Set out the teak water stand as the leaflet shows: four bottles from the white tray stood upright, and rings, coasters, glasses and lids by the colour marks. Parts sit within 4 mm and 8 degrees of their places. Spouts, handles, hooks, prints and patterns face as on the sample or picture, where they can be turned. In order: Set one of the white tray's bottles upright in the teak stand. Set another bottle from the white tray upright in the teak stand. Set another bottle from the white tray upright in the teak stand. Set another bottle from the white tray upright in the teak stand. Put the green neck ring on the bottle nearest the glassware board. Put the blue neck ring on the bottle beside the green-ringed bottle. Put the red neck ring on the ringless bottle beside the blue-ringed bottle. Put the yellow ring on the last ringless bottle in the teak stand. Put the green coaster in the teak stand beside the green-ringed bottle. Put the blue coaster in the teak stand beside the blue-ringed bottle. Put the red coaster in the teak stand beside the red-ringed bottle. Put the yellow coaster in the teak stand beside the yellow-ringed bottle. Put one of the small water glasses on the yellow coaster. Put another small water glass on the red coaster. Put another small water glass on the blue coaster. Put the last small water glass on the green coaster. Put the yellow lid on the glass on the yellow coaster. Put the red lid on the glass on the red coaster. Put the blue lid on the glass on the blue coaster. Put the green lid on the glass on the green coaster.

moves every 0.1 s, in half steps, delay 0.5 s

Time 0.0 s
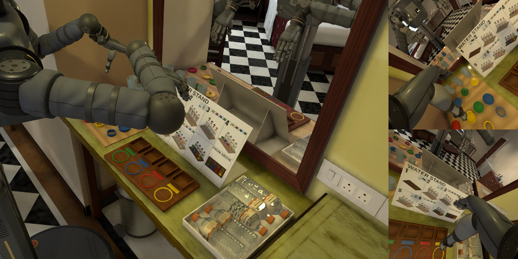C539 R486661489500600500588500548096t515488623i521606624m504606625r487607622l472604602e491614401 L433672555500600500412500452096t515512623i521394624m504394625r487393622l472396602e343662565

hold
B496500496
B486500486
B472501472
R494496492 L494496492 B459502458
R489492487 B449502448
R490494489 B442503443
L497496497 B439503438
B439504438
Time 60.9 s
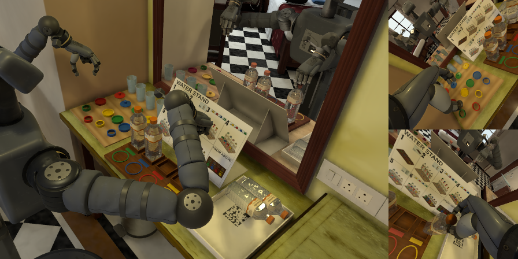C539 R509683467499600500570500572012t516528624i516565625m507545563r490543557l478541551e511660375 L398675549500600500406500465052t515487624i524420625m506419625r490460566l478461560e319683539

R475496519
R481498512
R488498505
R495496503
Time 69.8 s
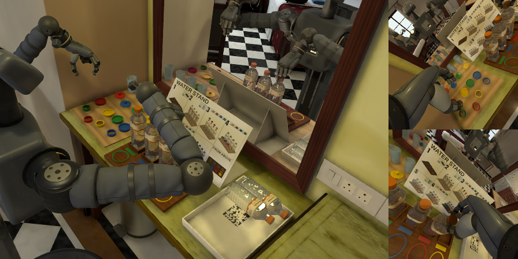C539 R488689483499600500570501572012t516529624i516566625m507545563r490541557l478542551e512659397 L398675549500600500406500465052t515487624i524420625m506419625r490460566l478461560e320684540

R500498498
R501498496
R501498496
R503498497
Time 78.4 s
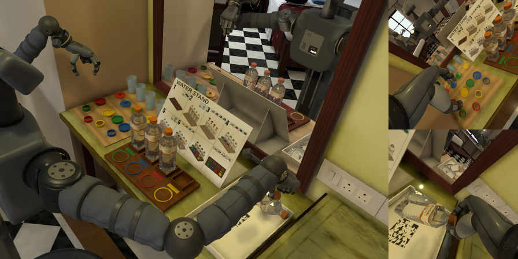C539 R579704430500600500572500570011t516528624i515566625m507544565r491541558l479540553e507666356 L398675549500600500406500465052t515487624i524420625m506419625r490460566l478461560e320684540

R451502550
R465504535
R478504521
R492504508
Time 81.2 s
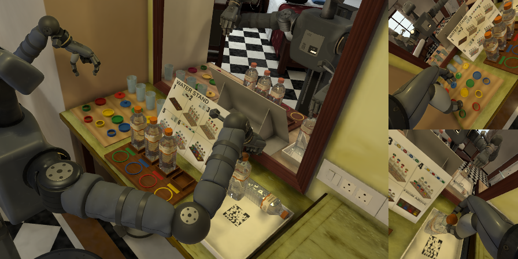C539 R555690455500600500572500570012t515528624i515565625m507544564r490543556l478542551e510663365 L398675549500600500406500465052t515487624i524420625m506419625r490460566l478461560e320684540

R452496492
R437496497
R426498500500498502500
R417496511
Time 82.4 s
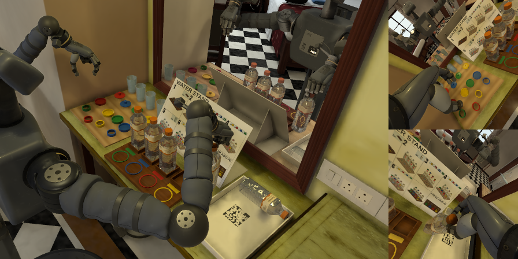C539 R525684456500600500570500571012t515528624i515565625m507545563r490543556l478542551e509661362 L398675549500600500406500465052t515487624i524420625m506419625r490460566l478461560e320684540

R479496511
R488496507
R493496502
R496496501
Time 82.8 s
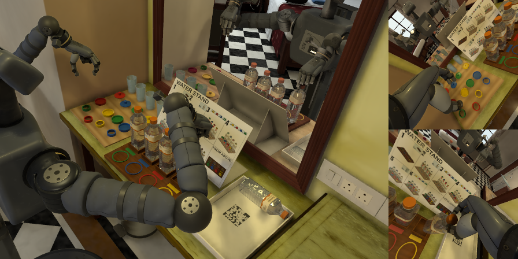C539 R510684464500600500570500572012t515528624i515565625m507545563r490543556l478542551e511659370 L398675549500600500406500465052t515487624i524420625m506419625r490460566l478461560e320684540

R498498500
hold
hold
R500500500500506500500t503519494r500500499
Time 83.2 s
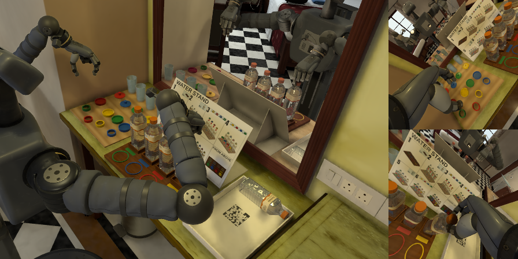C539 R505684467500600500569500572012t515528624i515565625m507545563r490543556l478542551e511658375 L398675549500600500406500465052t515487624i524420625m506419625r490460566l478461560e320684540

R498504500500512500500
R496512499500514500500
R498516500500512500500
R498516500500510500500
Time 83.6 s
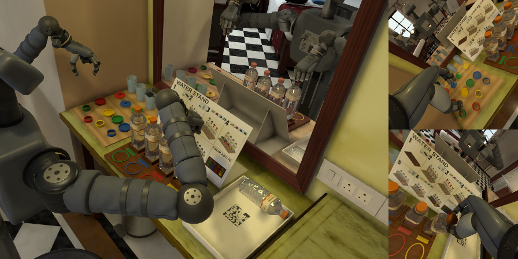C539 R505684467500600500569500572012t515528624i515565625m507545563r490543556l478542551e511658375 L398675549500600500406500465052t515487624i524420625m506419625r490460566l478461560e320684540

R496512501500508500500
R495508503
R495502505
hold
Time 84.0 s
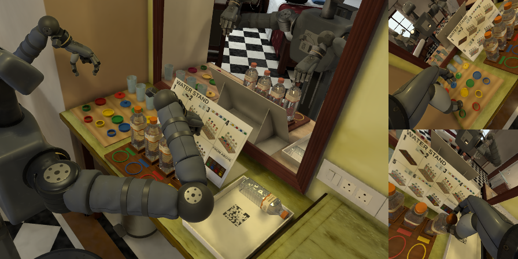C539 R505685467500600500574500567012t516528624i515565625m507545563r490543556l478542551e511659376 L398675549500600500406500465052t515487624i524420625m506419625r490460566l478461560e320684540

R498498501
hold
hold
R500498498
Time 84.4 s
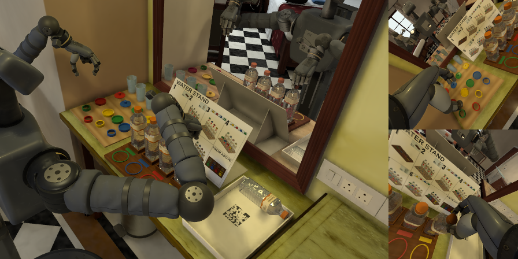C539 R504689467500600500578500563012t516528624i515565625m507545563r490543556l478542551e512660377 L398675549500600500406500465052t515487624i524420625m506419625r490460566l478461560e320684540

R501498496
R503498497
R503498497
hold
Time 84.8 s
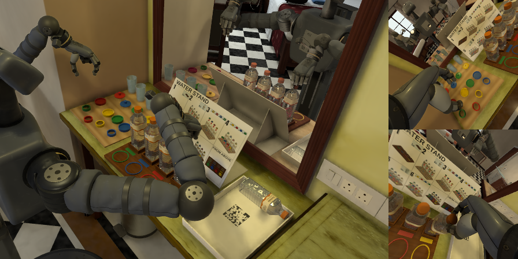C539 R504689468500600500578500563012t516528624i515565625m507545563r490543556l478542551e512660378 L398675549500600500406500465052t515487624i524420625m506419625r490460566l478461560e320684540

R500496498
R499496498
Rt501519494i503483495
hold
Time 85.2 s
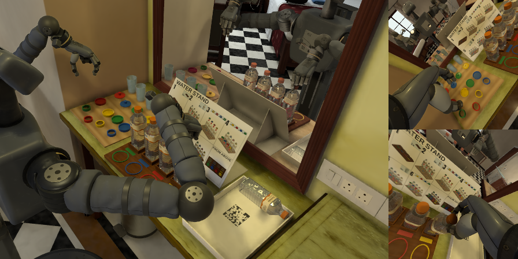C539 R504690467500600500578500563012t516528624i515565625m507545563r490543556l478542551e512660377 L398675549500600500406500465052t515487624i524420625m506419625r490460566l478461560e320684540

hold
R500500500
R500502498
R500504498
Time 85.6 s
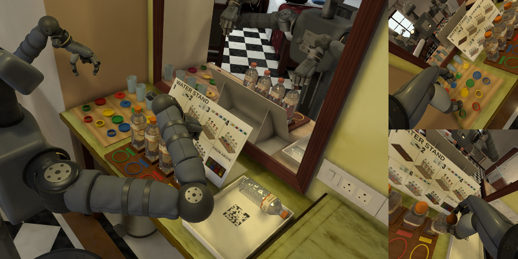C539 R504690467500600500578500563012t516528624i515565625m507545563r490543556l478542551e512660377 L398675549500600500406500465052t515487624i524420625m506419625r490460566l478461560e320684540

R500504498
R500504498500498500500
R500506498t501514496i501486496
R500506498t500505499i500495499
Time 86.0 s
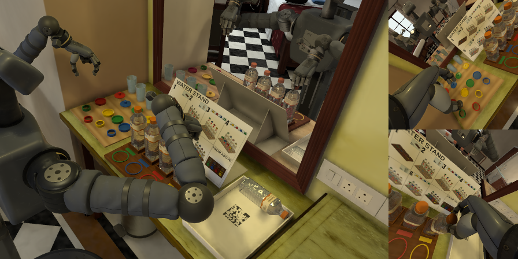C539 R504690467500600500578500563012t515529624i516566625m507545563r490543556l478542551e512660377 L398675549500600500406500465052t515487624i524420625m506419625r490460566l478461560e320684540

R498504500t500499500i500501500
Rt500498500i501502500
R500502500t500497500i501503500
R502498500t500496500i500504500e500494500
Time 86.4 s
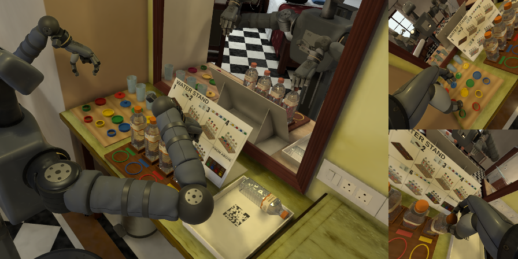C539 R505691467500600500578500563012t515529624i516566625m507545563r490543556l478542551e512661376 L398675549500600500406500465052t515487624i524420625m506419625r490460566l478461560e320684540

R500492500t500493500i499505500m500499505r500498504l501498502e500492500
R500492500t500495500m500498507r500499503l500499503e500494502
Rm500498508r500498507l501498506e500498502
R500498500m500500506r500500504
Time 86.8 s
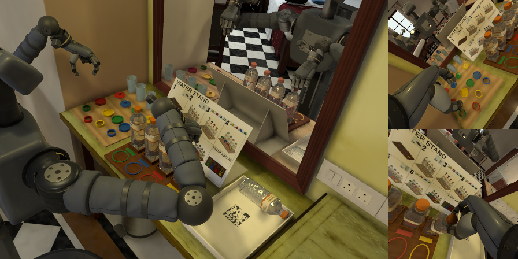C539 R504692467500600500577500563015t515527624i516568626m507545563r490543556l478542551e512661376 L398675549500600500406500465052t515487624i524420625m506419625r490460566l478461560e320684540

Rm500501504r500500504l500500502
Rr500500502l500500502
R498500500500494500500r500500502
R498500501500488500500l501499503
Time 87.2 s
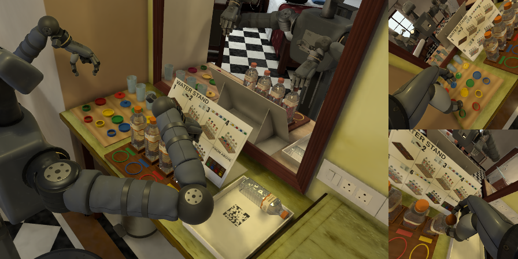C539 R505691467500600500577500563022t515521624i515573626m507544567r490542559l478540553e512660376 L398675549500600500406500465052t515487624i524420625m506419625r490460566l478461560e319684540

R498500501500484500500m499500501r500500502l501500501
R498500501500486500500r500499501l501500501
R498500500500492500500r500499501
R500500500
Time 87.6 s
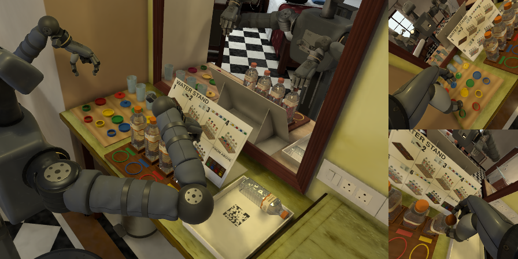C539 R505691467500600500577500563024t515520624i515573625m507544573r490541563l478540557e512660376 L398675549500600500406500465052t515487624i524420625m506419625r490460566l478461560e319684540

hold
Rt500504500i499496500
Rt500505500i499495500
Ri500495500
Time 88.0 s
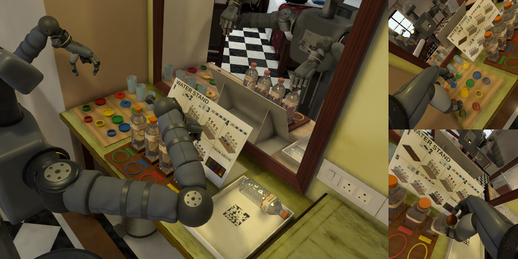C539 R504691467500600500571500571024t515520624i515573625m506544574r490541566l479539559e511661374 L398675549500600500406500465052t515487624i524420625m506419625r490460566l478461560e319684540

Rt500504500i500494500
Rt500504500i500494500
Ri500494500
Rt500499500i500497499
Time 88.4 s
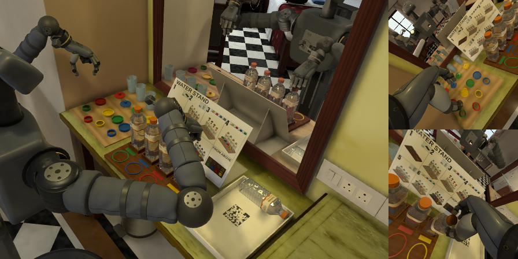C539 R504691467500600500570500571021t515521624i515572626m506544574r490540566l479539559e511661374 L398675549500600500406500465052t515487624i524420625m506419625r490460566l478461560e319684540

Rt500506499i501491498m500500499r500500499l500500499
Rt501514496i502485495m500500497r500500497l500500497
Rt502520494i503481494
Ri503482494m500500497r500500497
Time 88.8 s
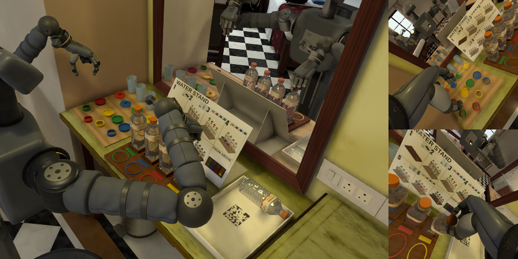C539 R504691467500600500570500571014t515526624i515567626m506544574r490540566l479539559e511661374 L398675549500600500406500465052t515487624i524420625m506419625r490460566l478461560e319684540

Ri503482494m500500497r500500497l501501498
Ri503481494m500500497l501501498
Rm500500497r500500497l501501498
Rm500500497r500500497l500500498
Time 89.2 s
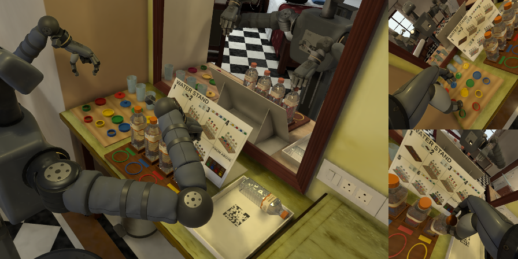C539 R504691467500600500570500571013t515526624i515564625m506544572r490540564l479539558e511661374 L398675549500600500406500465052t515487624i524420625m506419625r490460566l478461560e319684540

hold
Rm500500497r500501497l500500498
R498496500
R498492500m500500497l500501498
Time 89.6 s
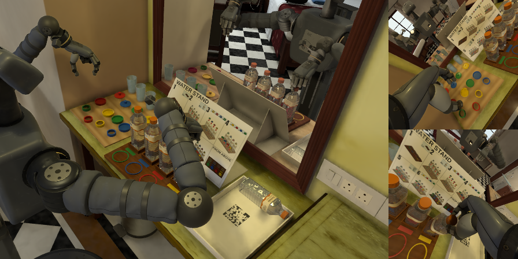C539 R504691467500600500570500571012t515527624i515564625m506544569r490540561l479540555e511661374 L398675549500600500406500465052t515487624i524420625m506419625r490460566l478461560e319684540

R500488500
R500484502m500501498r500501499l500501499
R500484502500502500500
R500488502500504500500
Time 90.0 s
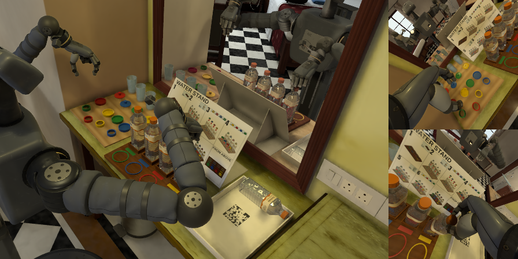C539 R504691467500600500570500571012t515527624i515564626m506544566r490541558l479540553e511661374 L398675549500600500406500465052t515487624i524420625m506419625r490460566l478461560e319684540

R500490502r499501499
R500492502500502500500
R500496502
hold
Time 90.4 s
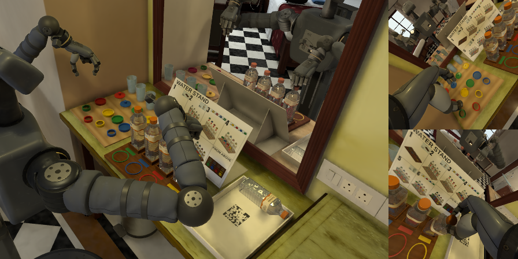C539 R504689467500600500570501571012t515527624i515564626m506545563r490542556l478541551e511660374 L398675549500600500406500465052t515487624i524420625m506419625r490460566l478461560e319684540

hold
hold
R500498498
R501498496
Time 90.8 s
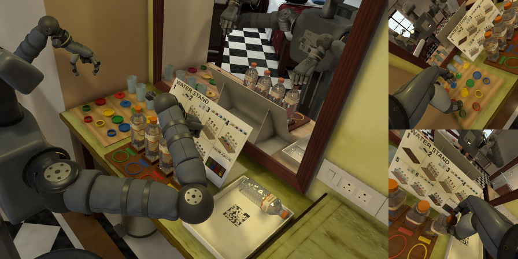C539 R504688468499600500572501570013t515527624i515564626m506545563r490542556l478541551e512660376 L398675549500600500406500465052t515487624i524420625m506419625r490460566l478461560e319684540

R501498496
R501498496
hold
R502498499
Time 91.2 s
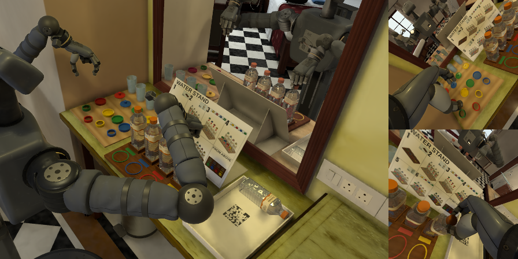C539 R504688468499600500572501570013t515527624i515564626m506545563r490542556l478541551e512660376 L398675549500600500406500465052t515487624i524420625m506419625r490460566l478461560e319684540

hold
R500496498
hold
R498496500
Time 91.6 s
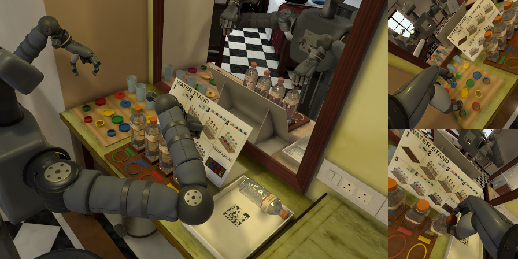C539 R505689467499600500572501570013t515527624i515564626m506545563r490542556l478541551e511660375 L398675549500600500406500465052t515487624i524420625m506419625r490460566l478461560e319684540

hold
R500500500
R500502500
R500504500500502500500
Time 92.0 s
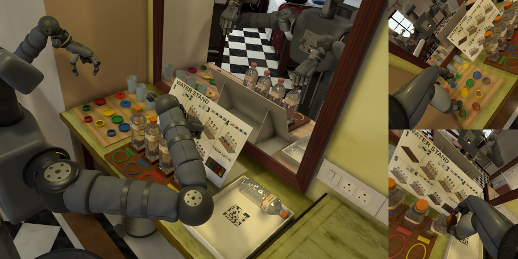C539 R505689467499600500572501570013t515527624i515564626m506545563r490542556l478541551e511660375 L398675549500600500406500465052t515487624i524420625m506419625r490460566l478461560e319684540

R500504500
R500504500
R500506500t501514497i502486496
R498506500t500505499i500495499
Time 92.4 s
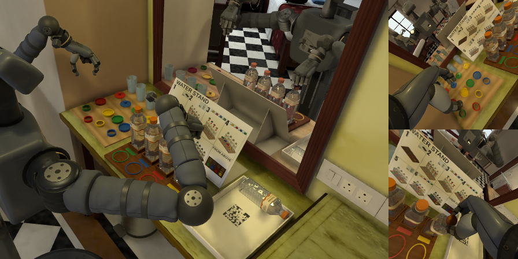C539 R505689467499600500572501570013t515527624i515564626m506545563r490542556l478541551e511660375 L398675549500600500406500465052t515487624i524420625m506419625r490460566l478461560e319684540

Rt500499500i500501500
R497502497t500498500i500502500
R497502497500500500500t500497500i500503500
R499498498t500496500i500504500
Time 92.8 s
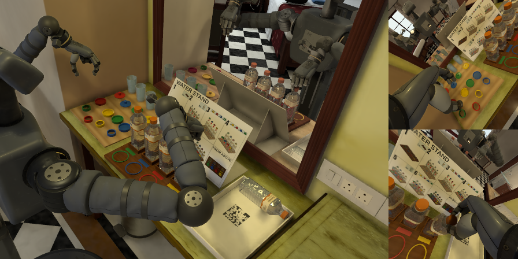C539 R505691467499600500572501569013t515527624i515564626m506545563r490542556l478541551e511661375 L398675549500600500406500465052t515487624i524420625m506419625r490460566l478461560e319684540

R500492498t500494500i500508500m500499505r500500503l500500503
Rt500497500i500506500m500499506r500499503l500499503
R500496500m500500506r500498507l501498506
Rm500500506r500499504l501499504
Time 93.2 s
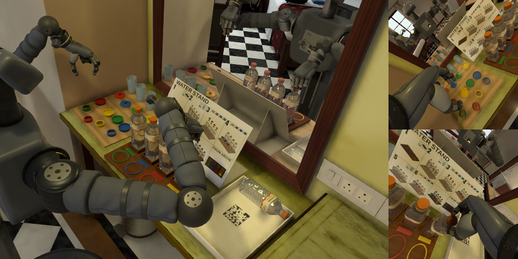C539 R505691467500600500572500569016t515525624i515567626m506545563r490542556l478541551e511661374 L398675549500600500406500465052t515487624i524420625m506419625r490460566l478461560e319684540

Rm500500505r500500504l500500503
R500498500m500500502r500500502l500500502 L500502500
R500484498500498500500m500500502r500500502 L497512505501498502500e481492495
R504470493500496500500m500500502r500500502e496484491 L492528515503492503500m500501500e460484486
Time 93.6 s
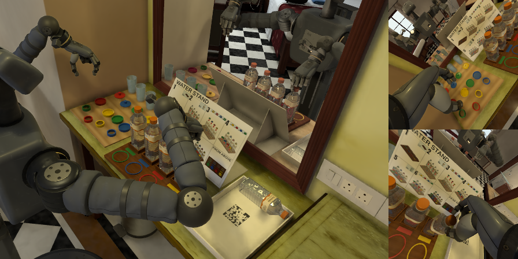C539 R505690467500600500572500569024t515520624i515574626m506544567r490542559l478541554e511661374 L398675549500600500406500465052t515487624i524420625m506419625r490460566l478461560e319684540

R520464468500486500500l501500501 L486550525507486504500e444488476
R538466437500478500500i500499499 L479570536509482504500
R551470418500474500500r500499501 L478580540509478504500
R554474412500472500500i500499500l500499501 L480584540509478506500i500501500
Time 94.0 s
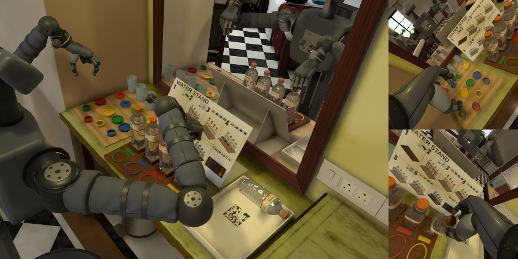C539 R505690467499600500572501569024t515520624i515574626m506544572r490541563l478540558e511661374 L398676549500600500407500464052t515487624i524420625m506419625r490460566l478461560e319684540

R556474413500470500500 L479586544509478506500
R556474415500470500500 L476588546509478506500t500499500m500501500
R554474414500470500500 L476586546511478507500
R554474414500470500500 L476586546511478507500
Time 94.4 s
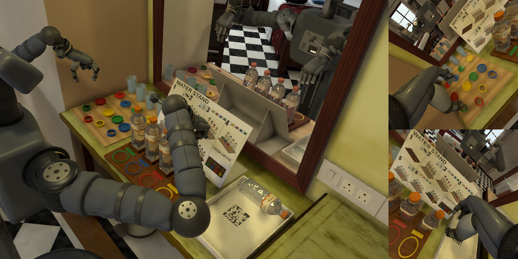C539 R510683458500600499563501577024t515520624i515574625m506544574r490541565l479540559e509659365 L394688556497600505411499454052t515487624i524420625m506420625r490460566l478461560e309682535

R556476413500470500500 L479586544509480504500
R556476415500472498500 L479584542507484504500
R554476414500474498500 L481570536505490503500
R552474416498478500500 L485552529504494501500
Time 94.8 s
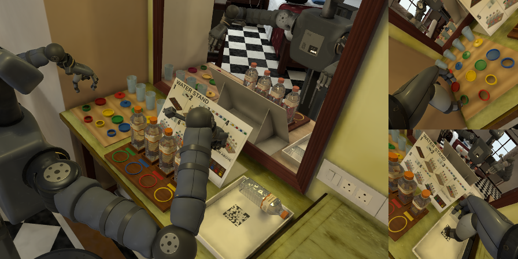C539 R522677439499600500545501589024t515520624i515574626m506544574r490540566l478539560e502661347 L389707565491599510420498440051t515487624i524420625m506420625r490460566l478461560e299680529

R544478429498486500500 L492532517
R534484447498492500500 L496518507
R522492468
R512494484 L500502502
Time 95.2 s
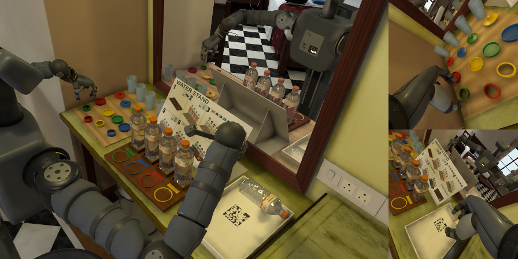C539 R534672421500600501525499597023t515520624i515574626m506544574r490540566l478539560e496661337 L384725575485598514429499430050t515486624i524420625m506421625r490460566l478461560e297683527

hold
R500500498
hold
R500500500
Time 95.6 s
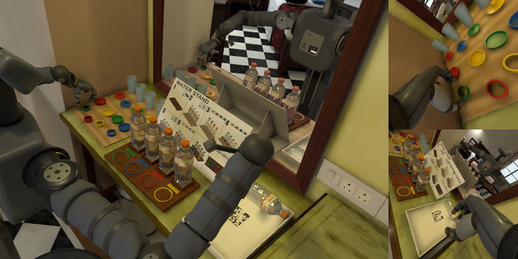C539 R543667406499600500516500599023t515520624i515574626m506544574r490540566l478539560e495661336 L383731578485598515430500429050t515486624i524420625m506421625r490460566l478461560e297686526

L500500500
L500514500
L498528500
L498532500
L498528500t500496500i500504500m500504500
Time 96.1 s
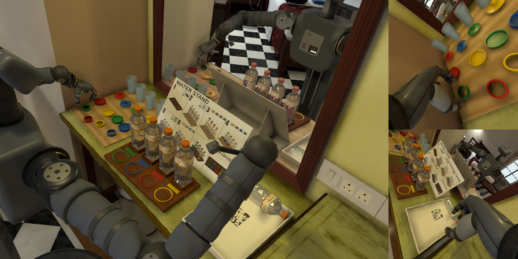C539 R544667405500600500516501599023t515520624i515574626m506544574r490540566l478539560e495661336 L383731578485598515430500429050t515486624i524420625m506421625r490460566l478461560e297686526

L500520498t500490500i500510500m500505500
L500510500i500505500m500505500
Lt500496500i500505500m500505500
L500500500t500502500i500501500m500505500
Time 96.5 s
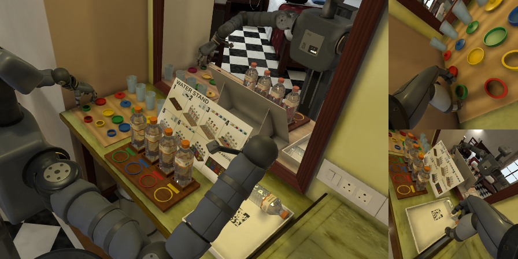C539 R544667405500600499516501599023t515520624i515574626m506544574r490540566l478539560e495661336 L383735578485598515430500429050t515486624i524420625m506421625r490460566l478461560e297687525

Lt500498499i500504499m500501499r500500499
Lt501491499i499505499m500502499r500500497l501500498
L500498498t501490498
L505488495t501491499r500500497l501499497
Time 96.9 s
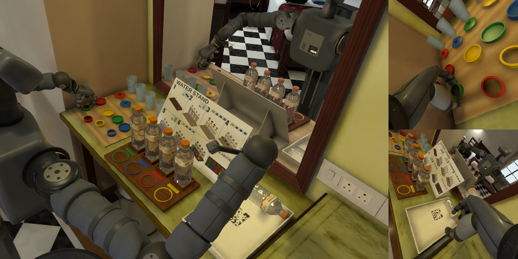C539 R544667405500600499516501599023t515520624i515574626m506544574r490540566l478539560e495661336 L383739578485598515430500429037t515479624i524427626m506426625r490460566l478461560e297689524

L514474487500502500500t501491498i500506499m500503499r500500497l501500497
L534458469500506500500t501492499m500504499
L553448453500508500500r500500497l500500498
L563444443500510500500
